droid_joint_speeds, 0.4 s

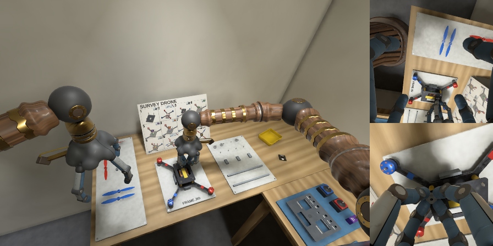R joints 33 77 -103 105 74 -81 -44, 614 -60 85, 0 0 -100, -49 87 0, 15, tips 0 -17 178, 17 0 178, 0 17 178, -17 0 178. L joints 70 93 -83 134 97 -93 -58, 495 293 320, 0 0 -100, 54 84 0, 150, tips 0 85 179, 85 0 179, 0 -85 179, -85 0 179. Torso joints 430. Base. Camera 116 170 852, 68 -28 -68, -33 -94 6

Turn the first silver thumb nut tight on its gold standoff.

[0.03, -0.19, 0.14, 0.00, -0.15, -0.20, 1.80, 1.00, 0.000, 0.000, 0.000, 0.000, 0.000, 0.000, 0.000, 0.000, 0.000, 0.000, 0.000, 0.000, 0.00, 0.00, 0.00, 0.00, 0.00, 0.00, 0.00, 0.23, 0.000, 0.000, 0.000, 0.000, 0.000, 0.000, 0.000, 0.000, 0.000, 0.000, 0.000, 0.000, 0.002, 0.000, 0.000, 0.000]
